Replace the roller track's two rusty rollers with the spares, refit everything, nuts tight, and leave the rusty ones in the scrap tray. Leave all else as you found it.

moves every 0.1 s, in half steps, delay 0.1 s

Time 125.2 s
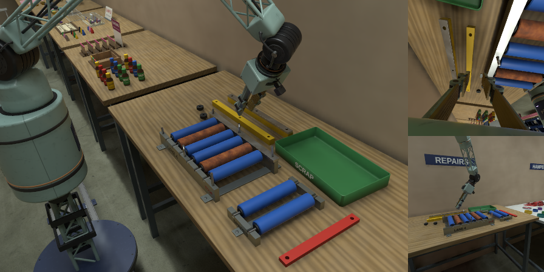C532 R522643524473582551413502451041e465490501

R470488428
R482500454
R490506476
R495508491
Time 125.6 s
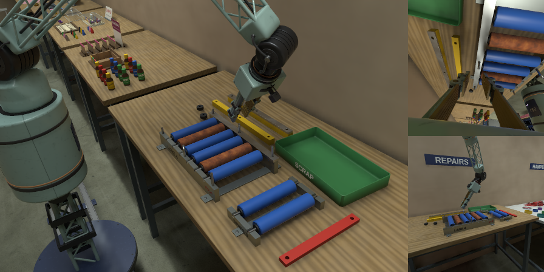C532 R517641511473582551413501451041e461487491

hold
hold
hold
R500516500
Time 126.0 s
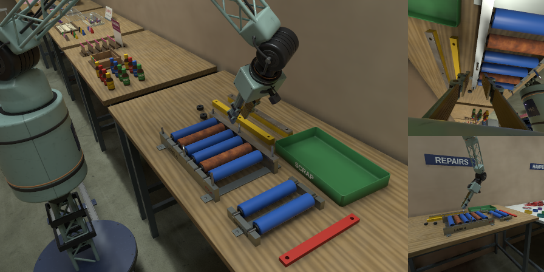C532 R516642510472582550413500450041e461488491

R500534500
R500548500
R500550500
R500542500
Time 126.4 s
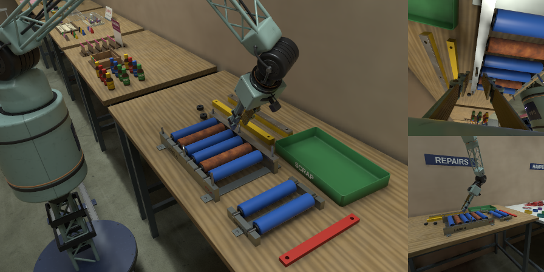C532 R516649510471582550413500450041e464492490

R500530500
R500514498
hold
hold
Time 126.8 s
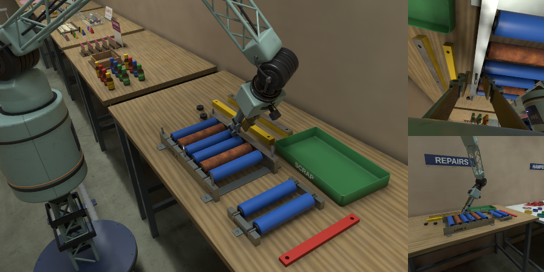C532 R516655510471582550413500450041e466497489

R500500500500500500460
hold
R500500500
hold
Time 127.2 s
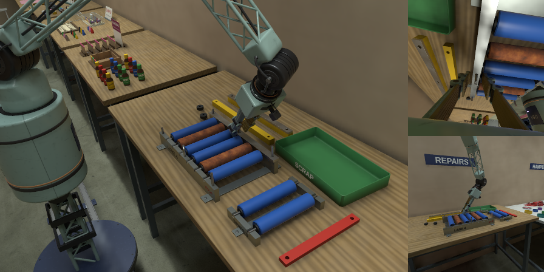C532 R516655510471582550413500450028e466497489

hold
hold
hold
hold
R500476500
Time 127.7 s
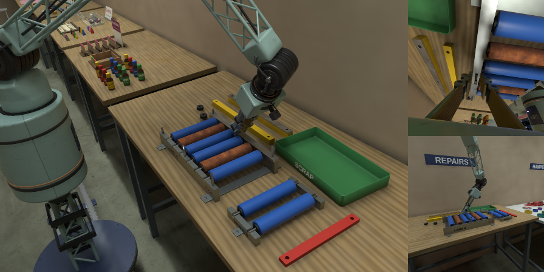C532 R516655510471582550413500450023e466497489

R500450500
R500432500
R502432502
R502448514
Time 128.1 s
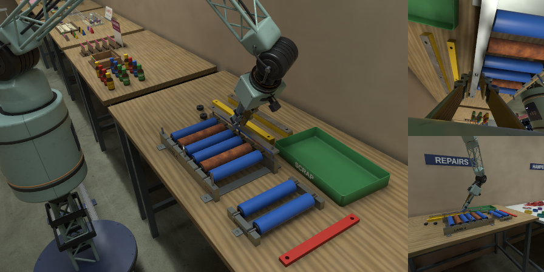C532 R516646510472582550413501450023e463490490

R503470531
R504498560
R506516582
R508530593
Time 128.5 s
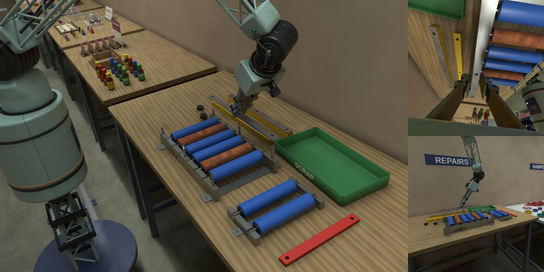C532 R517639517471582550413500450023e461486495

R508536595
R506542592
R507544589
R506540572
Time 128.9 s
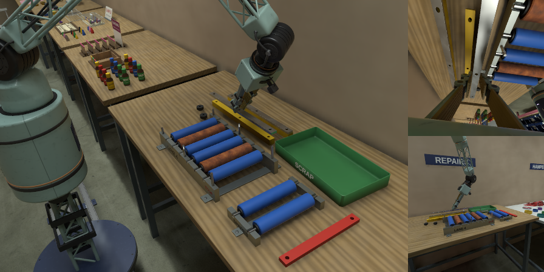C532 R519647538470582549414499449023e466490508

R504534556
R502526535
R501518516
R501506504
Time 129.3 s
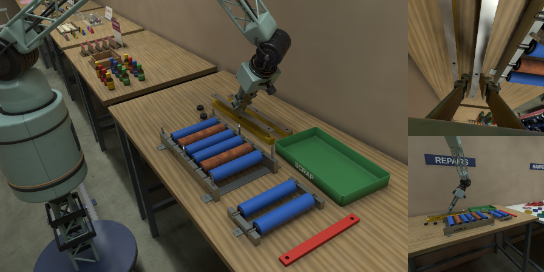C532 R520655551471582549414499450023e470495516

hold
R500498500
hold
hold
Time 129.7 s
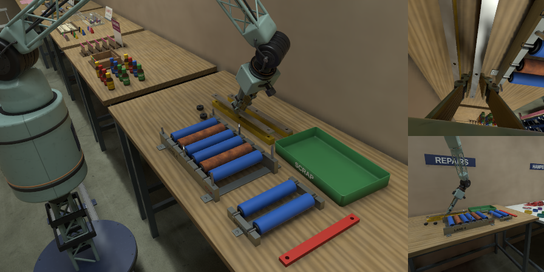C532 R520656551471582550413500450023e470495516

hold
R500512498
R500522498
R500528500
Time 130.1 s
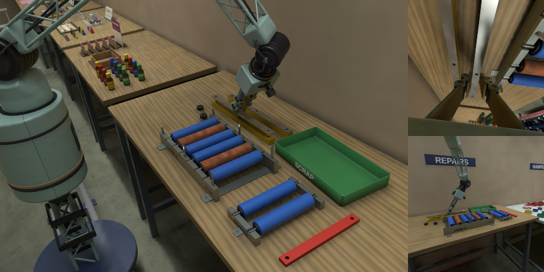C532 R520658551471582550413500450023e470496516

R500524500
R500514500
hold
hold
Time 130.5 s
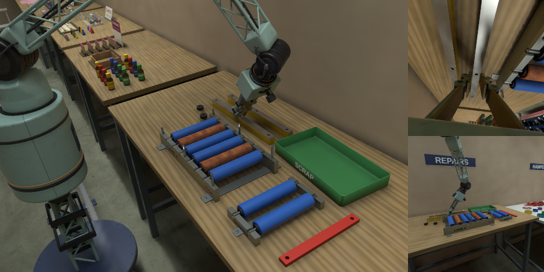C532 R520662551471582550413500450023e472499515

R500502500498500500514
hold
hold
hold
